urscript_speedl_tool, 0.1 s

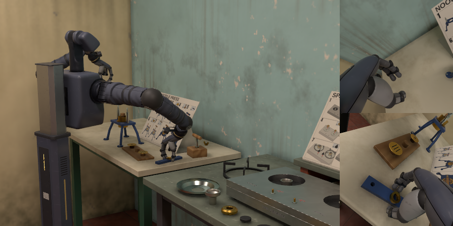R -11 705 2446, 0 100 0, -66 0 75, 40, tips 15 20 124, 24 74 125, 7 74 125, -10 40 66, -21 39 60. L -392 388 3050, 0 100 0, -79 0 -62, 31, tips 15 -24 124, 24 -70 126, 6 -70 125, -10 -40 66, -21 -39 59. Base. Camera 1482, 0 19 98, 100 1 0

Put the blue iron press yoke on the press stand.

speedl(in_tool([0.000, 0.000, 0.000, 0.00, 0.00, 0.00]), a=5) # right
rq_move(172) # right
set_thumb([-0.001, 0.077, 0.000]) # right
set_index([0.000, -0.081, 0.000]) # right
set_middle([0.000, -0.081, 0.000]) # right
set_ring([0.000, 0.000, 0.000]) # right
set_little([0.000, 0.000, 0.000]) # right
speedl(in_tool([0.000, 0.000, 0.000, 0.00, 0.00, 0.00]), a=5) # left
rq_move(175) # left
set_thumb([0.000, 0.000, 0.000]) # left
set_index([0.000, 0.000, 0.000]) # left
set_middle([0.000, 0.000, 0.000]) # left
set_ring([0.000, 0.000, 0.000]) # left
set_little([0.000, 0.000, 0.000]) # left
set_base([0.000, 0.000, 0.00])
